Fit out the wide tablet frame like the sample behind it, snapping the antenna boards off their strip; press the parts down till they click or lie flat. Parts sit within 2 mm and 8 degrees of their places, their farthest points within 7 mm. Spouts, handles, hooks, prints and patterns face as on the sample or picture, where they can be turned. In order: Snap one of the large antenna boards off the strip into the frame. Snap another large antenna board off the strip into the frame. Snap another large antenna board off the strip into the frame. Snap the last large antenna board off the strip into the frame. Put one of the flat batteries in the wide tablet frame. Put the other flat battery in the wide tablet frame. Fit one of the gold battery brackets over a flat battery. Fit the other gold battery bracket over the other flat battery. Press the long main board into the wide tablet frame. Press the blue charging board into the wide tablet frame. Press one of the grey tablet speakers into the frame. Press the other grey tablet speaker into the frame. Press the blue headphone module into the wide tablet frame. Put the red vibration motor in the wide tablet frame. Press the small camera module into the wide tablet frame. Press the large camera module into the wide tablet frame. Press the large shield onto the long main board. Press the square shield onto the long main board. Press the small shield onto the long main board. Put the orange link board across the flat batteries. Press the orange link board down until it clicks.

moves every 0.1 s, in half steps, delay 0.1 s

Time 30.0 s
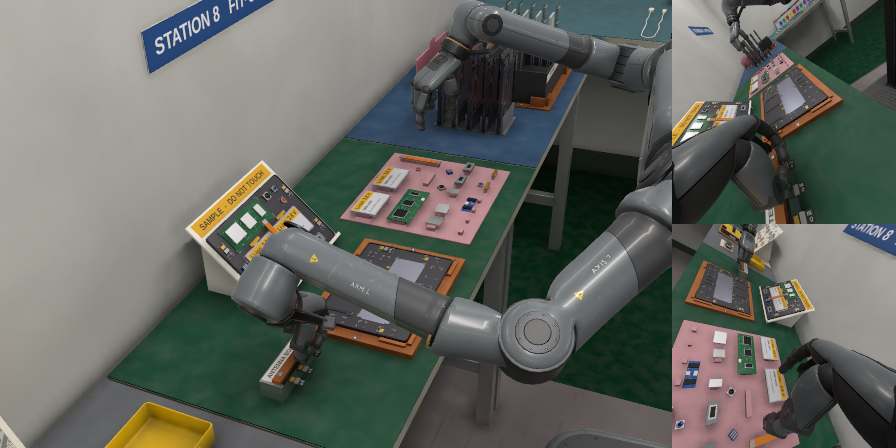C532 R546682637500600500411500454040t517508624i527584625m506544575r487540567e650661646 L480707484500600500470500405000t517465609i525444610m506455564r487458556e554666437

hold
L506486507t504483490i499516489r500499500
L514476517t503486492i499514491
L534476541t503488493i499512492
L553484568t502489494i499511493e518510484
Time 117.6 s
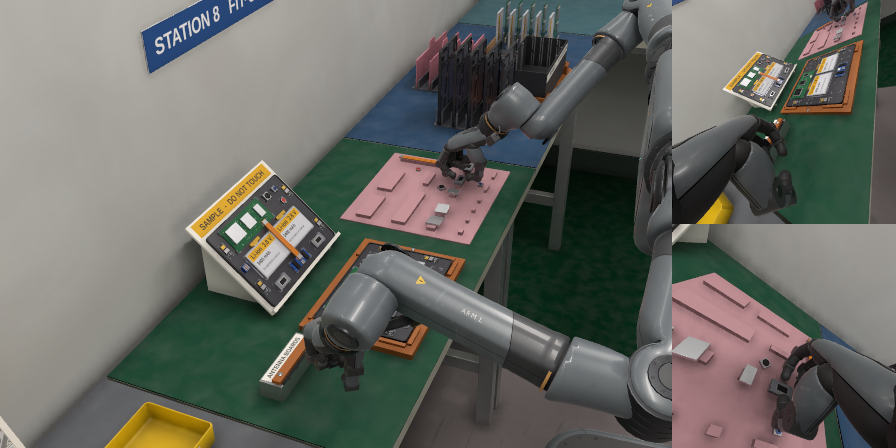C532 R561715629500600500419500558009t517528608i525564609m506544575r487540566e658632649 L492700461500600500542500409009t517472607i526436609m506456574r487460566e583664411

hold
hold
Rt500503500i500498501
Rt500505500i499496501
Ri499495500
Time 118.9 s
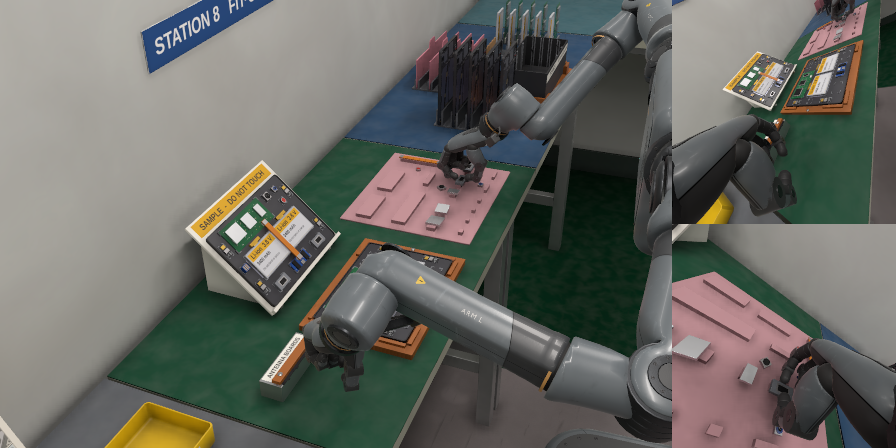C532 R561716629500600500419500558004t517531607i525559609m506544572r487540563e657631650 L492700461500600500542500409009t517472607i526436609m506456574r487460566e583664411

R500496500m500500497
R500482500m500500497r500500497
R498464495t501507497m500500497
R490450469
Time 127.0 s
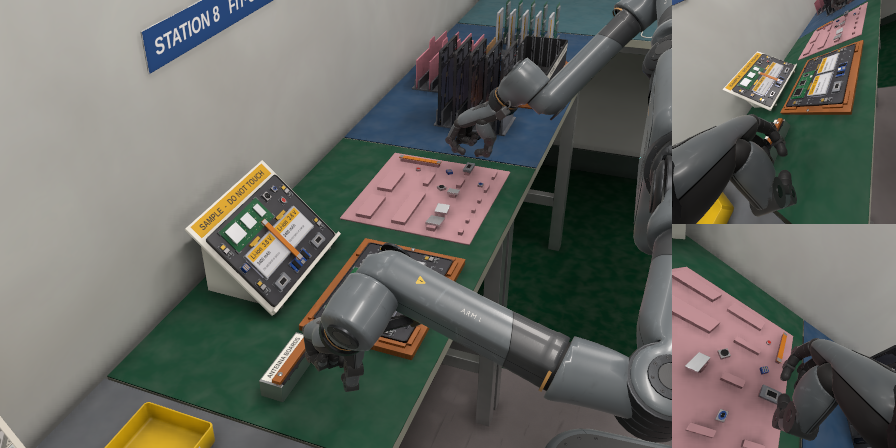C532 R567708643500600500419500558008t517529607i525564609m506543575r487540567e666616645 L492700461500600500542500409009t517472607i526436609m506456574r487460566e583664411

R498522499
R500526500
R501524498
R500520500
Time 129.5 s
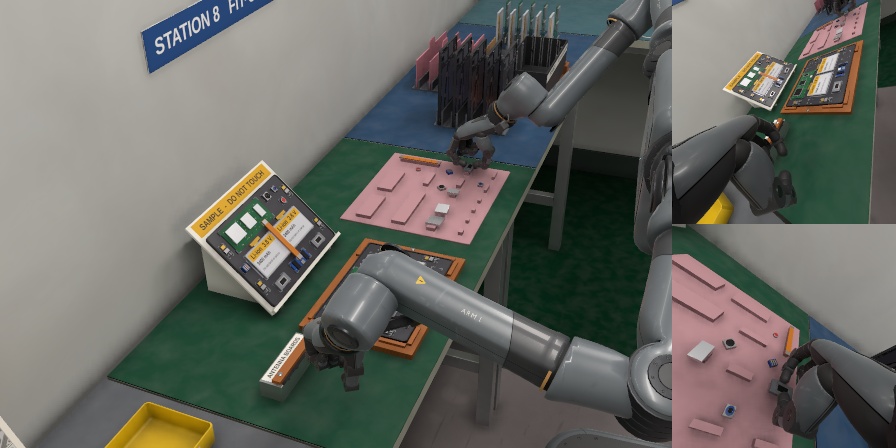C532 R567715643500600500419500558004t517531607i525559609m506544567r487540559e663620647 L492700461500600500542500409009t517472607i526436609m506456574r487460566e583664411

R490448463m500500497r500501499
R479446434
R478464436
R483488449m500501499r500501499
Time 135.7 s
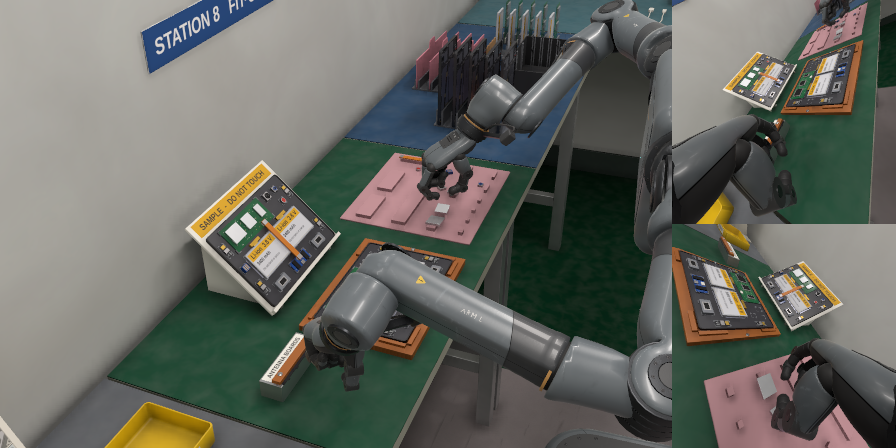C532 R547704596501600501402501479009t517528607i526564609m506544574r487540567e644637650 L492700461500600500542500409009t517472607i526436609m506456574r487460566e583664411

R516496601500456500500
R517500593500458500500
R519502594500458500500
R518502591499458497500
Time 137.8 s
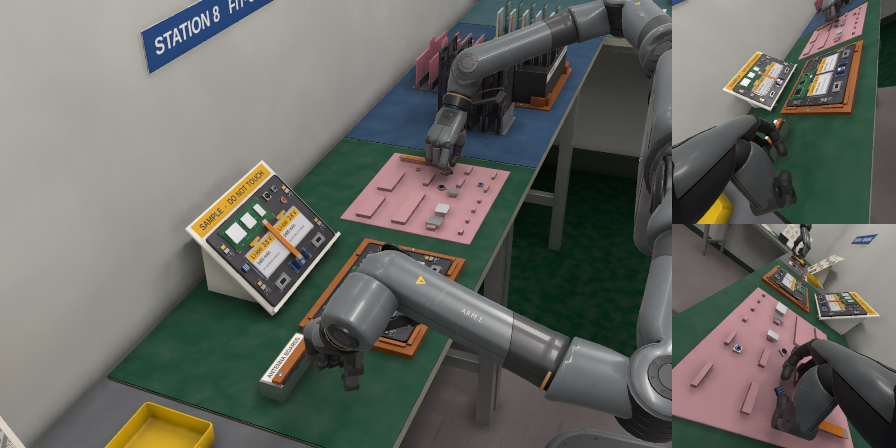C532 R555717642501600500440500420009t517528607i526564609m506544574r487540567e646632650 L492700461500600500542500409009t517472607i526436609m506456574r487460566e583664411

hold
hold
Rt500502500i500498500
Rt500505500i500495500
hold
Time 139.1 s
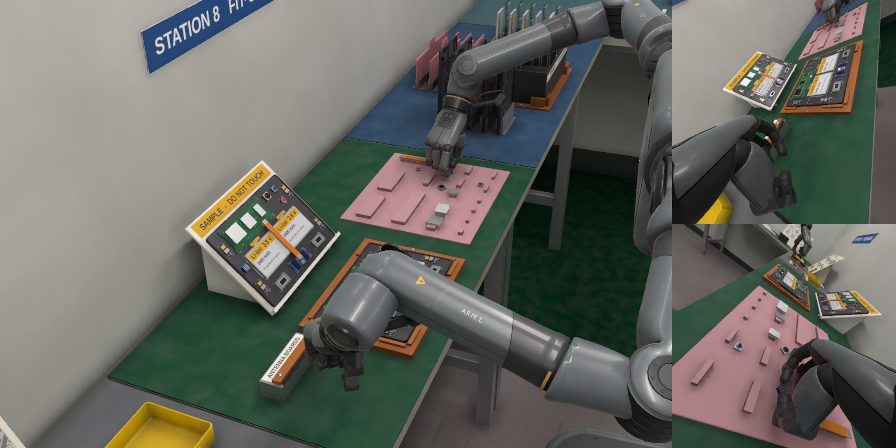C532 R555718642500600500440500420005t517530607i525559608m506544572r487540564e646633650 L492700461500600500542500409009t517472607i526436609m506456574r487460566e583664411

Rm500500497r500500497
Rm500500497r500500497
R500498500
R500484500m500500497r500501497
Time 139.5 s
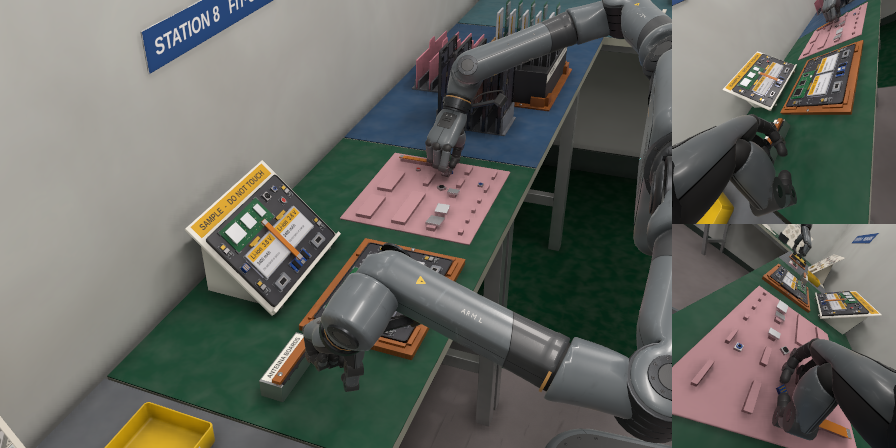C532 R555717642500600500440500420005t517530607i525559608m506544568r487540560e646632650 L492700461500600500542500409009t517472607i526436609m506456574r487460566e583664411

R499464497
R490444474499502502500
R479434445499508502500m500501498r500501499
R466452415500512500500
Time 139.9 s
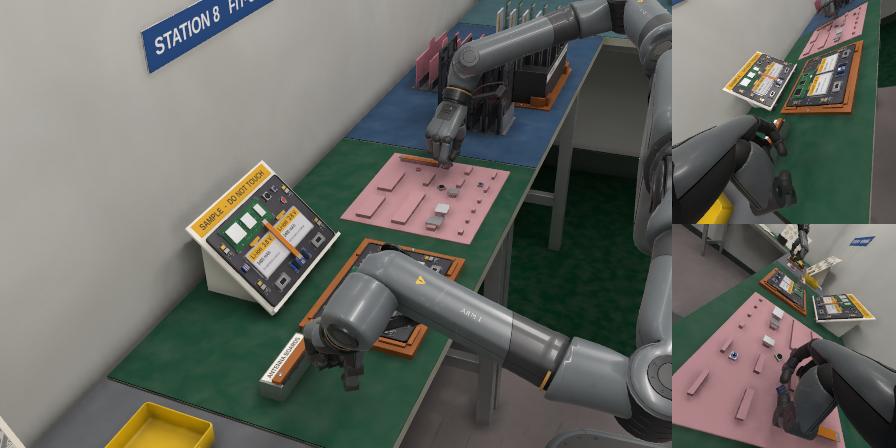C532 R554710639500600500440500420005t517530607i525559608m506544565r487541557e648629650 L492700461500600500542500409009t517472607i526436609m506456574r487460566e583664411

R456476393500516500500
R452494382500518500500
R452500382500518500500e456512500
R452500382499518502500e446516498
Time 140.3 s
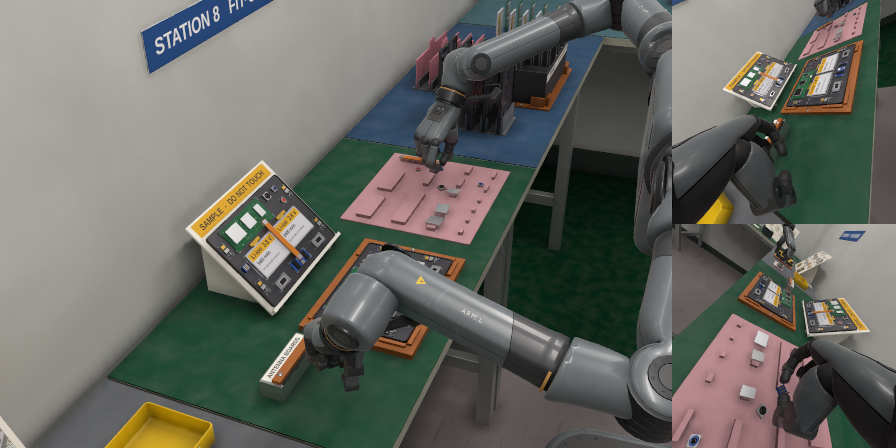C532 R545704617500600500431501428005t517530607i525559608m506545564r487542557e644629650 L492700461500600500542500409009t517472607i526436609m506456574r487460566e583664411

R451500379499518502500
R452502378499518502500
R451502379499518502500
R452502382500518500500
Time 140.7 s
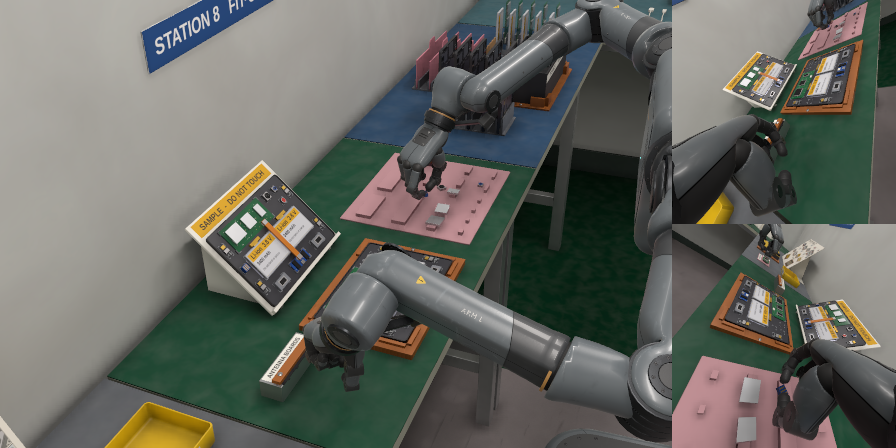C532 R535703591500600500422500437005t517530607i525559608m506545564r487542557e630635649 L492700461500600500542500409009t517472607i526436609m506456574r487460566e583664411

R452500382500518500500
R452500382499518502500e408544450
R451502384499518502500e409540440
R452502382499518502500e410538427
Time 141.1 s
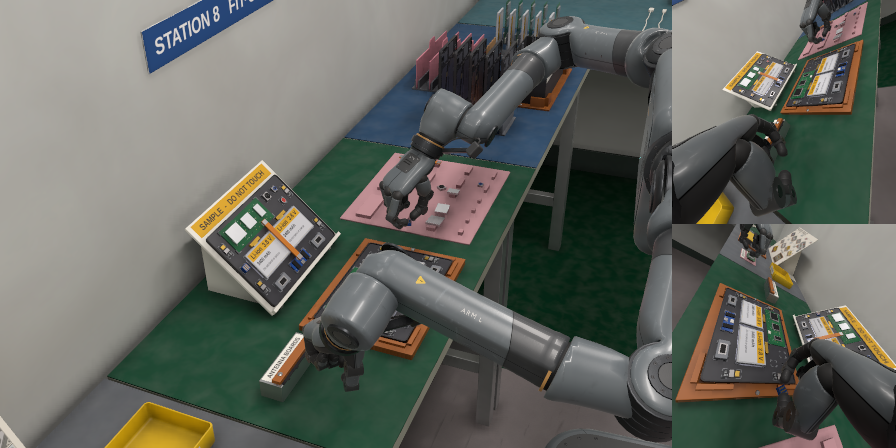C532 R525703565501600500414501448005t517530607i525559608m506545564r487542557e610645640 L492700461500600500542500409009t517472607i526436609m506456574r487460566e583664411

R453500380499520502500e411532414
R452500382502520501500
R452502382502518501500
R452502382499518502500
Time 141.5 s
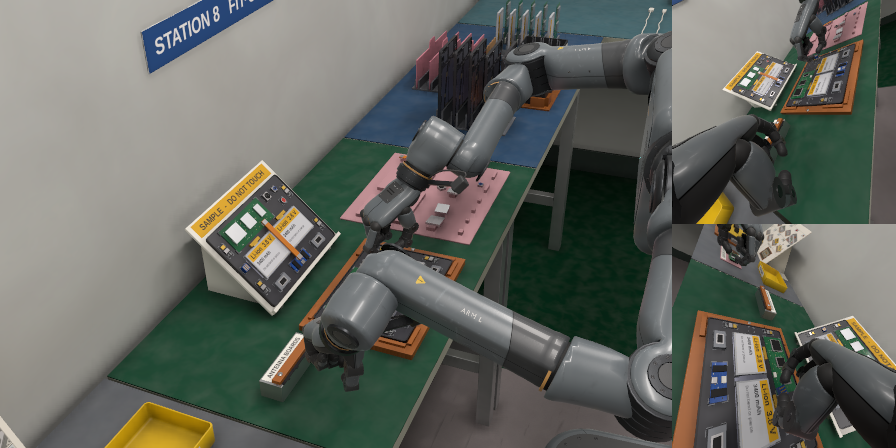C532 R514703539501600500408501461005t517530608i525559608m506545564r487542557e590652622 L492700461500600500542500409009t517472607i526436609m506456574r487460566e583664411

R454506387499518502500e446508386
R459516401499516502500e459504392
R467526422499512502500
R481534454
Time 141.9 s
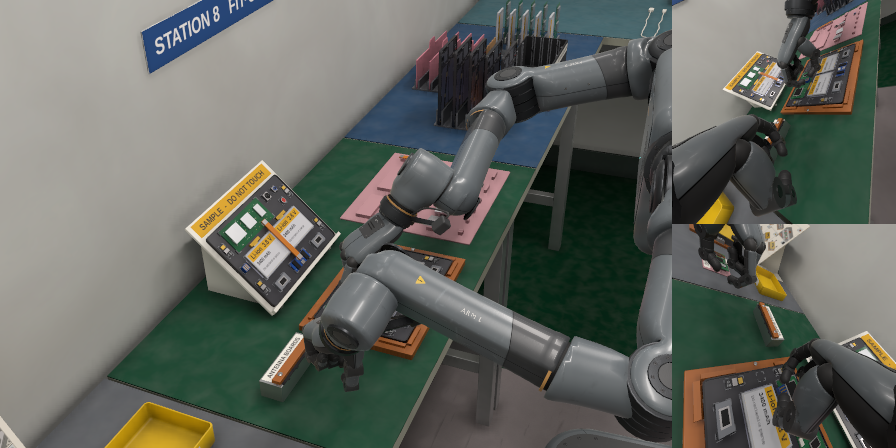C532 R504705514500600500404500473005t517530608i525559608m506545564r487542557e578654597 L492700461500600500542500409009t517472607i526436609m506456574r487460566e583664411

R493536486500502500500
R497524501500502500500
R498508504
hold
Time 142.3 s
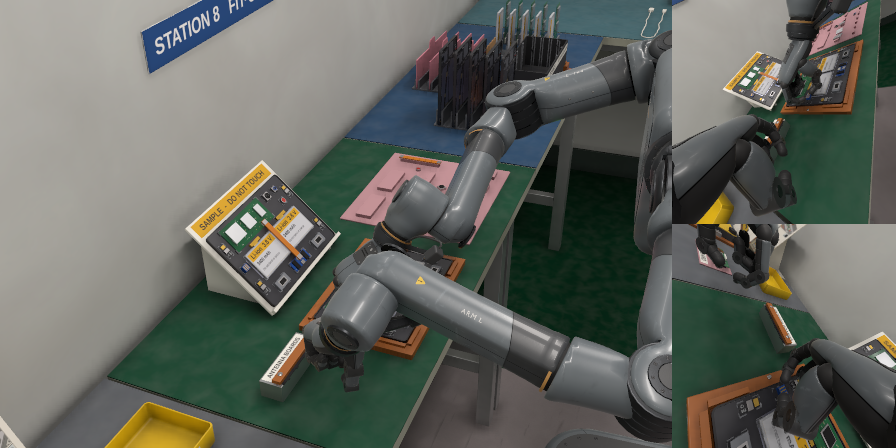C532 R502711507500600500403500476005t517530608i525559608m506545564r487542557e577657589 L492700461500600500542500409009t517472607i526436609m506456574r487460566e583664411

hold
R500506500500502500500
R500510500500504500500t502510496i499492497
R500510500500504500500t502513494i499490495r500501500
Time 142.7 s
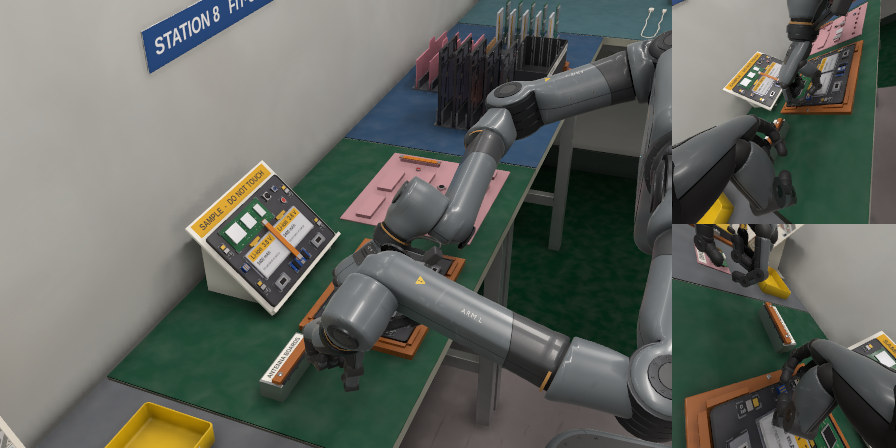C532 R502712507500600500403500477005t517530608i525559608m506545564r487542557e577657589 L492700461500600500542500409009t517472607i526436609m506456574r487460566e583664411

R500508500500504500500i499489494
R500508500500504500500t503513494i499487493
R500508500500504500500
R502514501
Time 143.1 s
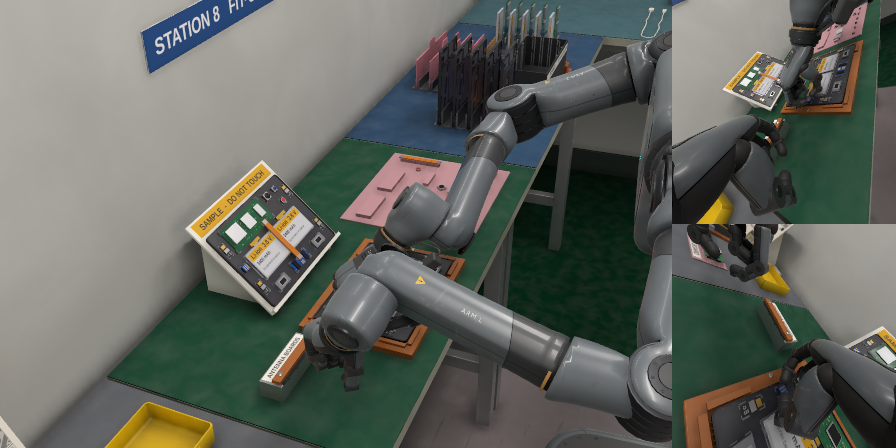C532 R501714507500600500402500480004t516531607i525559609m506545564r486543557e578658588 L492700461500600500542500409009t517472607i526436609m506456574r487460566e583664411

R504524502
R505534502
R505544502
R505540504
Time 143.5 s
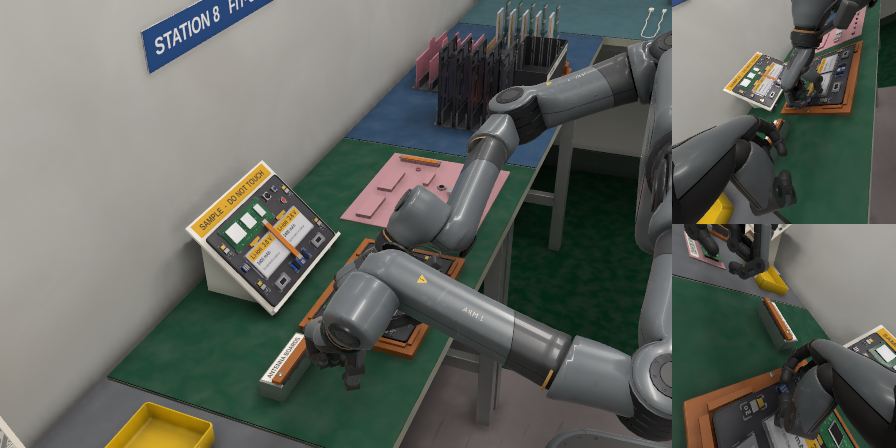C532 R502715507499600499402498481005t516531606i525560609m506545564r486543557e578659587 L492699461500600500542500409009t517472607i526436609m506456574r487460566e583664411

hold
R503538503t503512497
hold
R503536503t503511498i499487495
R501524503t503510498i499489495
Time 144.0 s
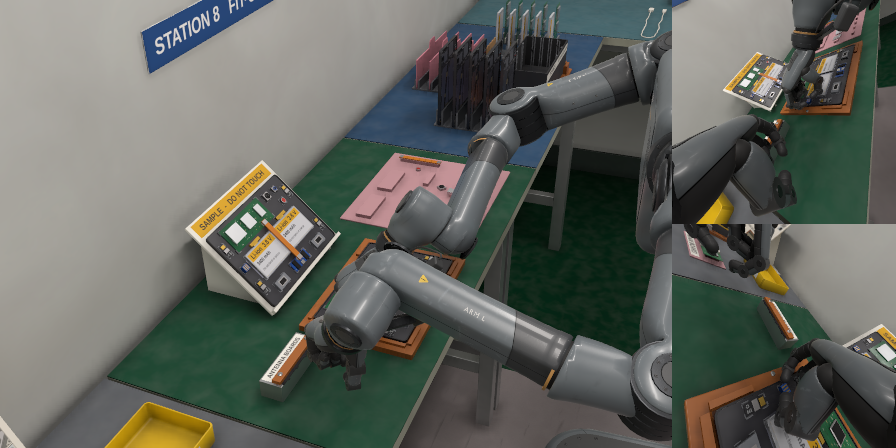C532 R502715507499600499402498481005t516532605i525560608m506545564r486543557e578660587 L493699461500600500542500409009t517472607i526436609m506456574r487460566e583664411

R501510503t502507499i499492497
R499502502t501502499i500497499e497492503
R500496500t500499500i500501500
R500496500t500498499
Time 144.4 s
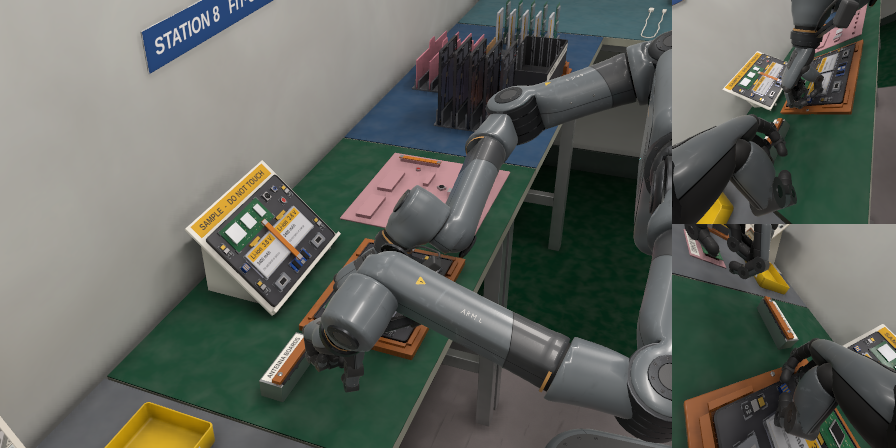C532 R502715507500600500402500481005t516531606i525560609m506545564r486543557e578659588 L492700461500600500542500409009t517472607i526436609m506456574r487460566e583664411

Ri500502500
R500496500t500499500i500503500m500499502r500499502
R499494502t502501502i500500501m500499511r500497510
R499480502t502499502i500498499
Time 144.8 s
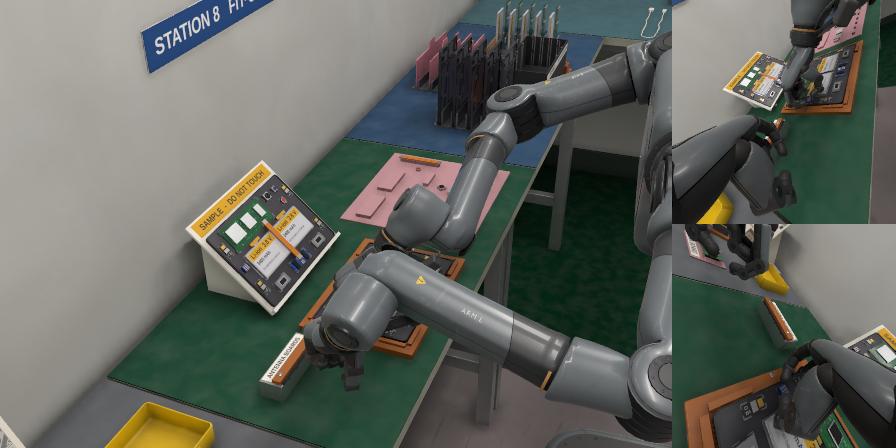C532 R502714507500600500402500481007t516530605i525562609m506544565r487542558e577658588 L492699461500600500542500409009t517472607i526436609m506456574r487460566e583664411

R503466508500502500500t502501501i500495498m500500506r500499505
R512456536500504500500t500500501i500499500m500500503r500500502
R520456573500506500500t500502500i500499500m500500501
R527472602500510500500t500501501i500502501e525490592
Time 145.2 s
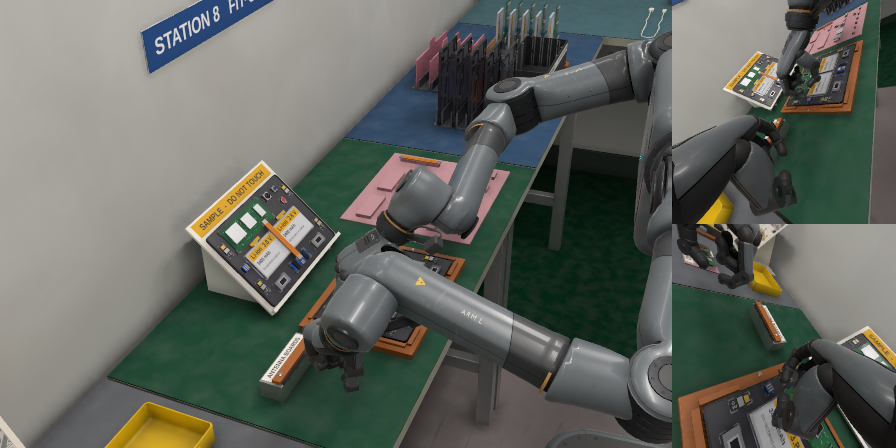C532 R503706513500600500402500483005t517530607i525559608m506543574r487540565e578656592 L492700461500600500542500409009t517472607i526436609m506456574r487460566e583664411

R531488617500514500500t500502500r500500501e538494600
R535498623501514498500e550500599
R535500623501514498500e557500593
R533502622501516498500e564498588
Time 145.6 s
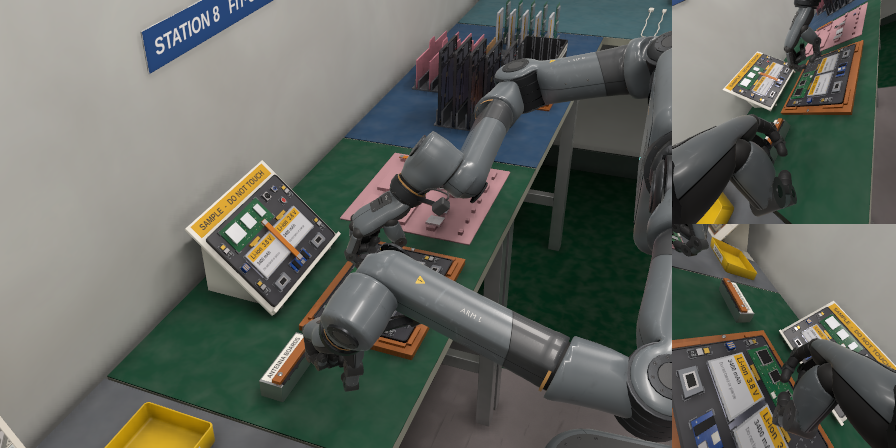C532 R510703538499600500400499492004t517532607i525561609m506544575r487540567e586655613 L492700461500600500542500409009t517472607i526436609m506456574r487460566e583664411

R535502623501516498500e567494580
R535502623501514498500e572490574
R533502622501514498500e578484570
R534502620501514498500e578480561
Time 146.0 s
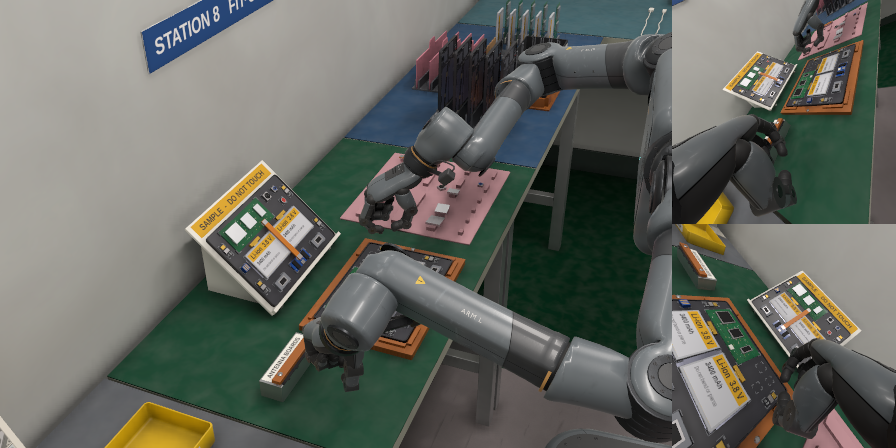C532 R517703565499600500400500504004t517532607i525561609m506544575r487540567e600654631 L492700461500600500542500409009t517472607i526436609m506456574r487460566e583664411

R532500619500514500500e579478553
R532500619500516500500e582472547
R534500620500516500500
R534500620501514498500
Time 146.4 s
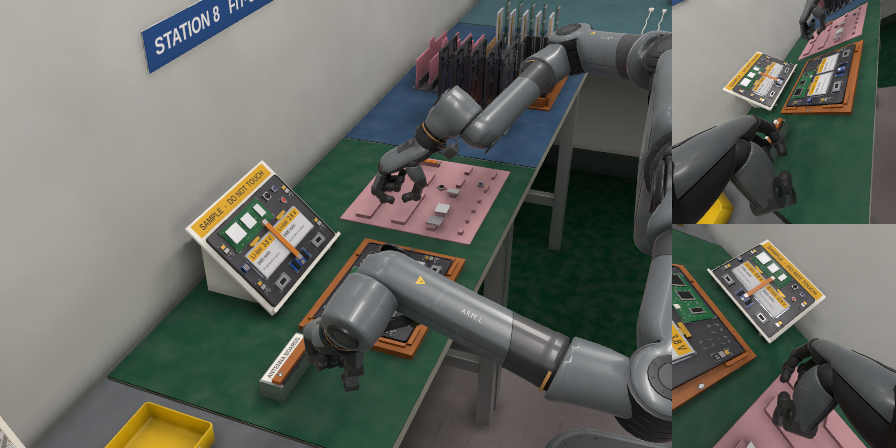C532 R524704591499600500401499515004t517532607i525561609m506544575r487540567e618649644 L492700461500600500542500409009t517472607i526436609m506456574r487460566e583664411

R533500622501514498500
R533500622500514500500
R532500619500514500500e562458513
R534500620501516498500e556458507
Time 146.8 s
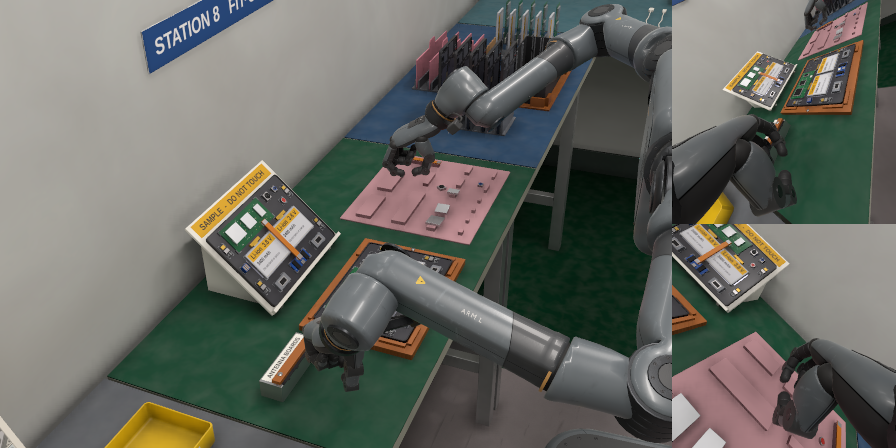C532 R531704618500600500403500526004t517532607i525561609m506544575r487540567e636642649 L492700461500600500542500409009t517472607i526436609m506456574r487460566e583664411

R533500618500514500500e552464506
R530510605500512500500e541474501
R523520587502510501500
R512528551502506501500
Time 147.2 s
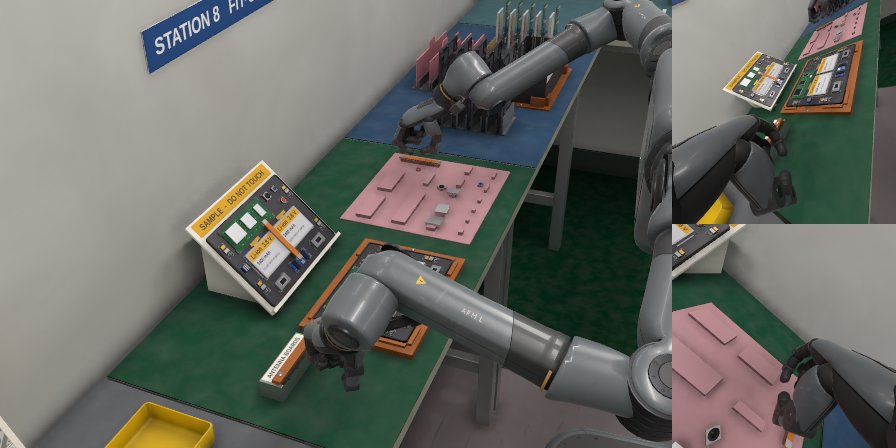C532 R538705642500600500406500535004t517532607i525561609m506544575r487540567e647634650 L492700461500600500542500409009t517472607i526436609m506456574r487460566e583664411

R505532522
R504522506
R500506500
hold
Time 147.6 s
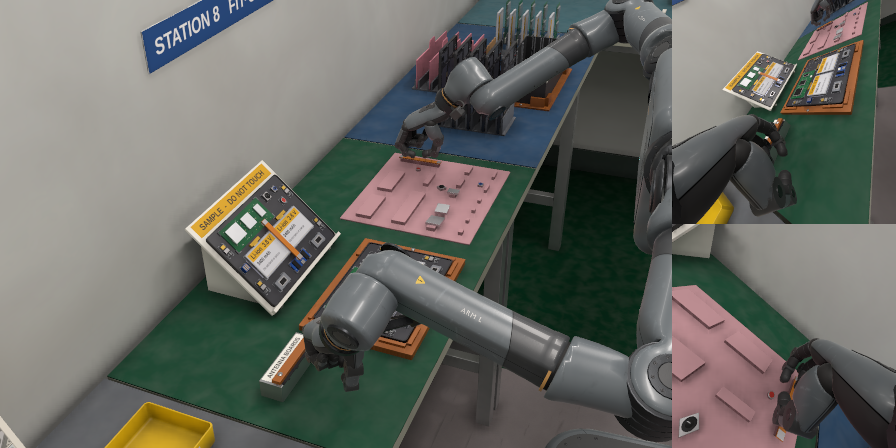C532 R539710648500600500407500537004t517532607i525561609m506544575r487540567e648635650 L492700461500600500542500409009t517472607i526436609m506456574r487460566e583664411

hold
R500512500
R500522500
R500526500
R498524499
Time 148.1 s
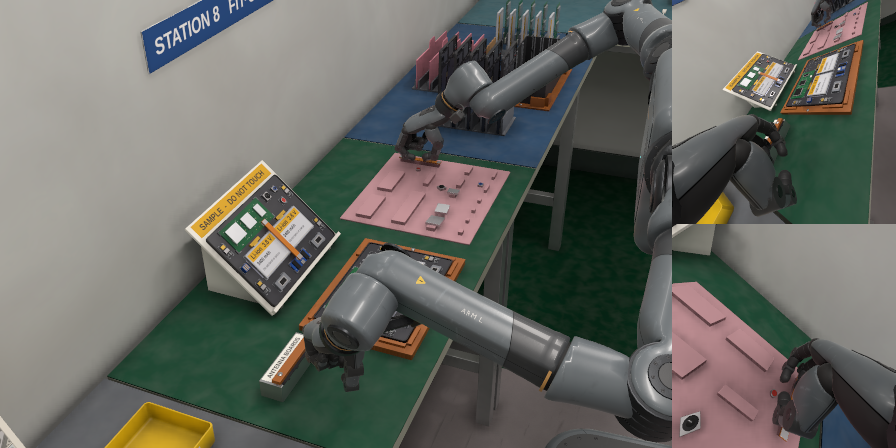C532 R539713647500600500407500537004t517532607i525561609m506544575r487540567e648636650 L492700461500600500542500409009t517472607i526436609m506456574r487460566e583664411

R498520499
R500516500
R500512500
R500506500
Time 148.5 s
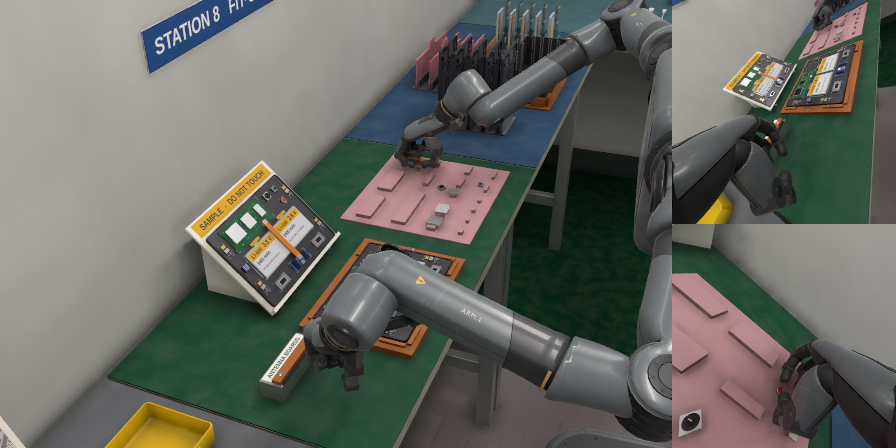C532 R539718647500600500407500537004t517532607i525561609m506544575r487540567e647639650 L492700461500600500542500409009t517472607i526436609m506456574r487460566e583664411

R500502500
hold
Rt500502500i500497500
Rt500504500i500495500
Rt500504500
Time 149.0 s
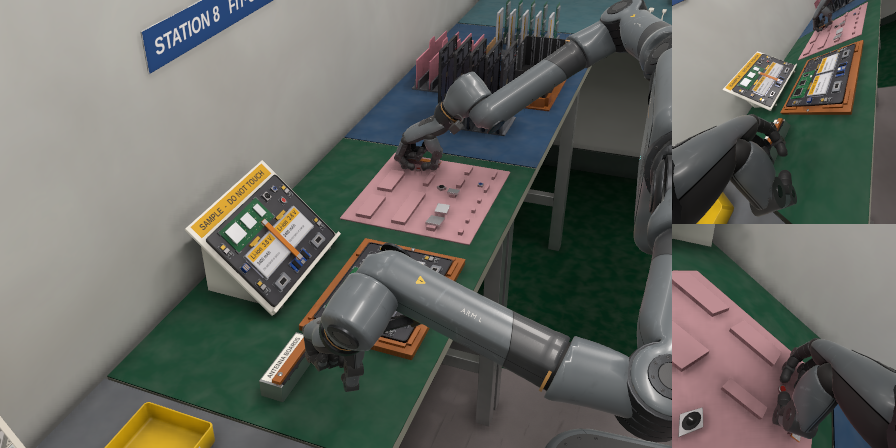C532 R539718647500600500407500537003t517532607i525560609m506544575r487540567e647640650 L492700461500600500542500409009t517472607i526436609m506456574r487460566e583664411

Rt500504500i500495500
Rt500498500i500499500
Rt500501499i500498498r500500499
Rt501504498i500496497m500500497r500500497
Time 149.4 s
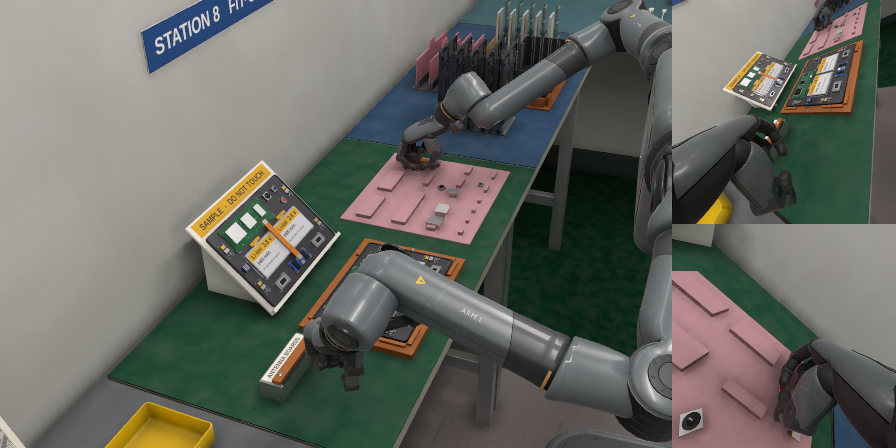C532 R539718647500600500407499537000t517535608i525556610m506544575r487540567e647640650 L492700461500600500542500409009t517472607i526436609m506456574r487460566e583664411

Rt501507497i500494497
Rm500500497r500500497
Rm500500497r500500497
Rm500500497r500500497
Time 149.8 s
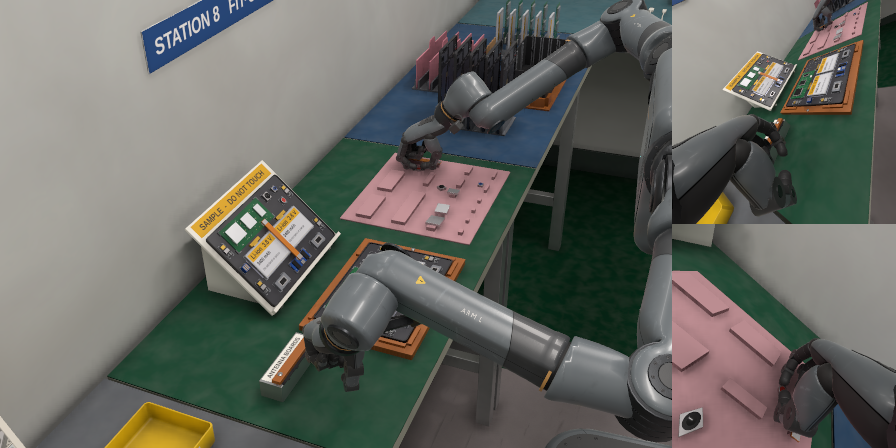C532 R539718647500600500407500537000t517534608i525556609m506544572r487540564e647640650 L492700461500600500542500409009t517472607i526436609m506456574r487460566e583664411

Rm500500497r500500497
Rm500500497r500500497
R500498500
R500484500m500500497r500501497
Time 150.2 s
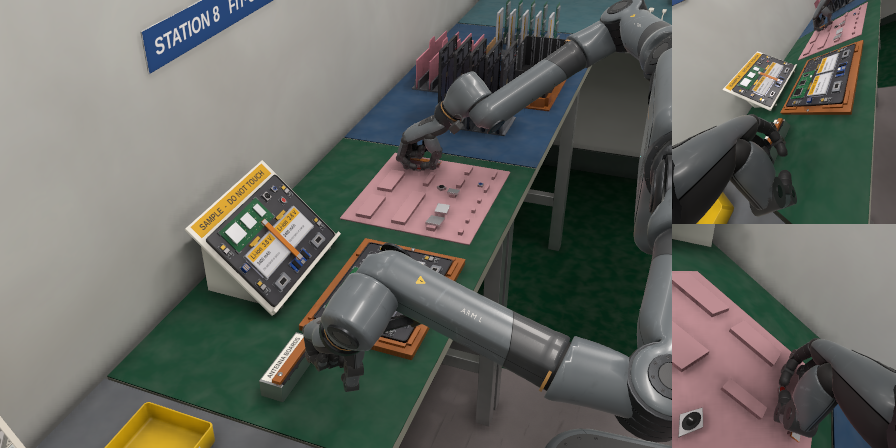C532 R539718647500600500407500537000t517534608i525556609m506544568r487540560e647640650 L492700461500600500542500409009t517472607i526436609m506456574r487460566e583664411

R500464496
R494444475500502500500
R487434450498506499500m500501498r500501499
R478450418498508499500e471498500
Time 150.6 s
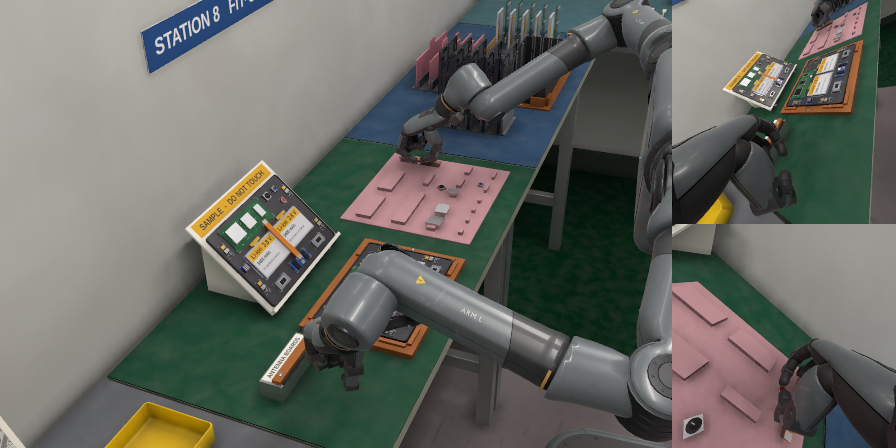C532 R538711645500600500407499537000t517534608i525556609m506544565r487541557e647636650 L492700461500600500542500409009t517472607i526436609m506456574r487460566e583664411

R471476393501508498500e451524498
R469492383501510498500e437542494
R467498382500510500500e429546488
R467502382500508500500e418548479
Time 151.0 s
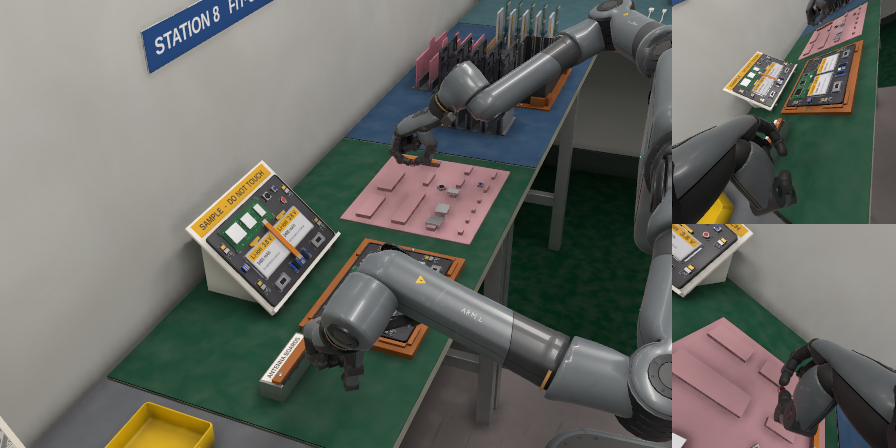C532 R533704624500600500410500544000t517534608i525556609m506545564r487542557e638640650 L492699461500600500542500409009t517472607i526436609m506456574r487460566e583664411

R468500381500508500500e414542472
R470502381500510500500e408542461
R467500382500510500500e407540452
R469500383500508500500e409532444
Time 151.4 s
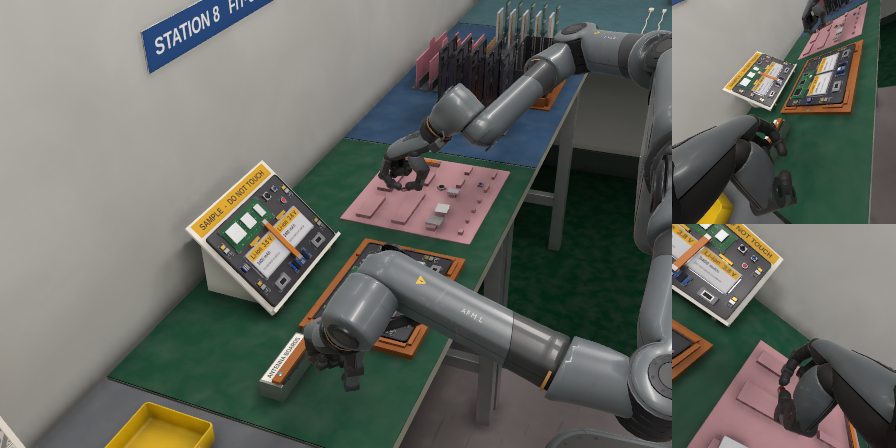C532 R526704598500600500413500550000t517534608i525556609m506545564r487542557e619650643 L492700461500600500542500409009t517472607i526436609m506456574r487460566e583664411

R469500383500508500500e409528433
R469502383499508502500e413524424
R472506387500510500500e422520419
R476516406500508500500e439518425
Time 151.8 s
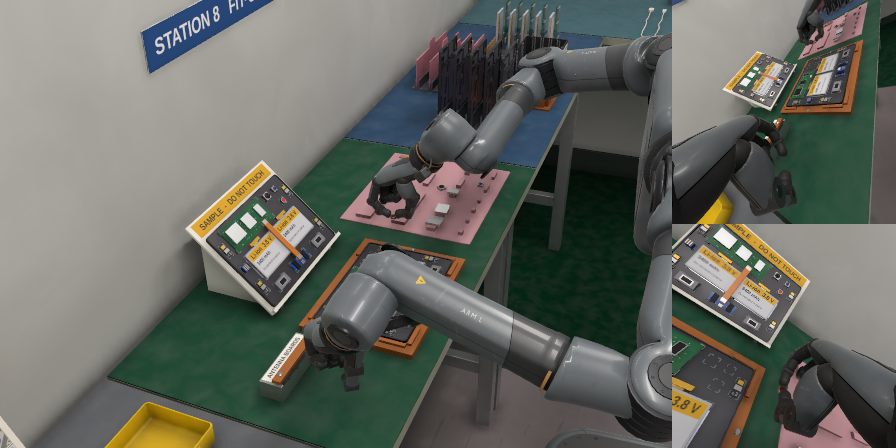C532 R519704572500600500417500556000t517534608i525556609m506545564r487542557e599657629 L492700461500600500542500409009t517472607i526436609m506456574r487460566e583664411

R480528427500506500500
R489532460
R498530486
R500518500499500502500
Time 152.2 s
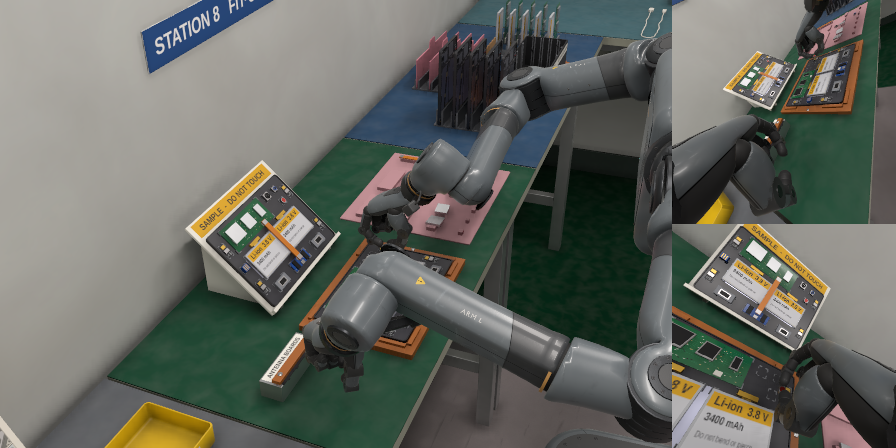C532 R515709556501600500420500560000t517534608i525556609m506545564r487542557e589661615 L492700461500600500542500409009t517472607i526436609m506456574r487460566e583664411

hold
hold
hold
R500506500
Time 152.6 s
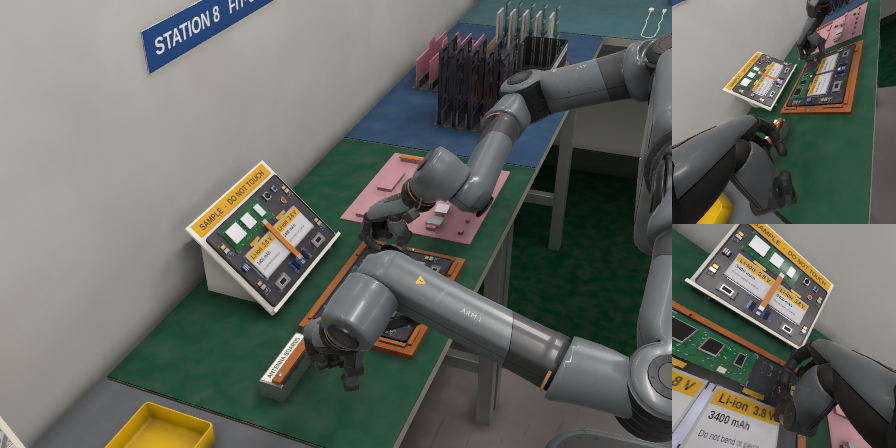C532 R515712556500600500420500560000t517534608i525556609m506545564r487542557e589662615 L492700461500600500542500409009t517472607i526436609m506456574r487460566e583664411

R499512502
R499514502
R500514500
R500510500
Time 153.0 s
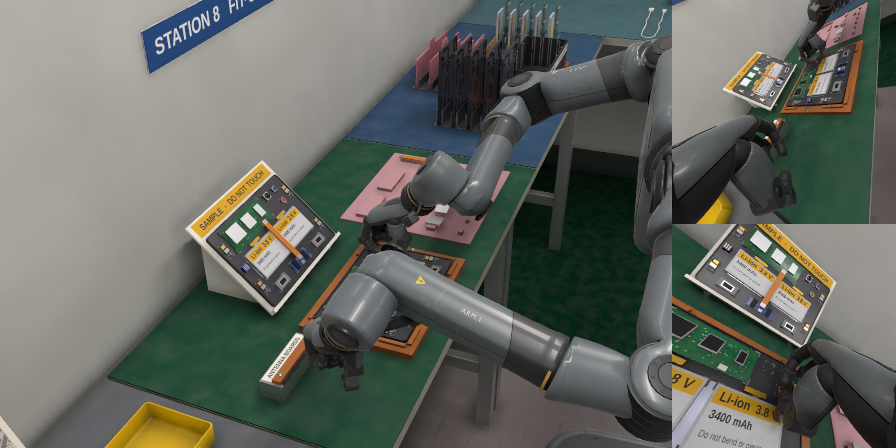C532 R515714556500600500420500560000t517534608i525556609m506545564r487542557e590662615 L492700461500600500542500409009t517472607i526436609m506456574r487460566e583664411

R502506501
R502508501
hold
hold
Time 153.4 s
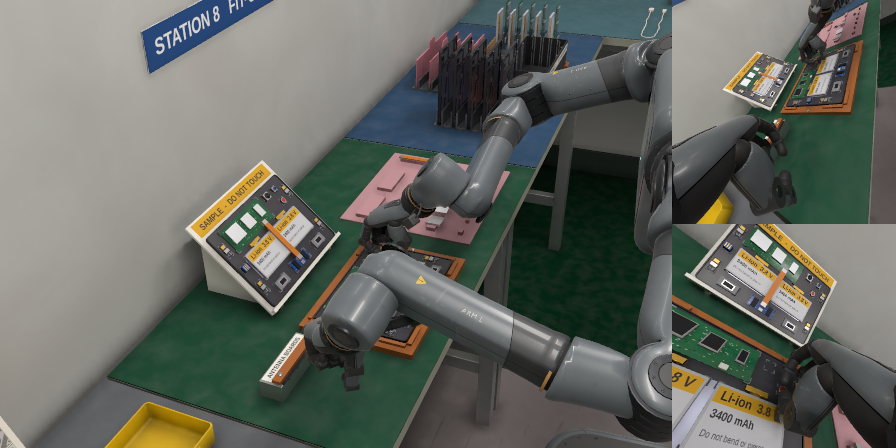C532 R515715556500600500420500560000t517534608i525556609m506545564r487542557e590663614 L492700461500600500542500409009t517472607i526436609m506456574r487460566e583664411

R500500500500500500500
hold
hold
hold
R500500500
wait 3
Rt502505498i500496498r500501500
R500502500t500501499i500499499r500501500
R502506501t500499500i500501500r500499500
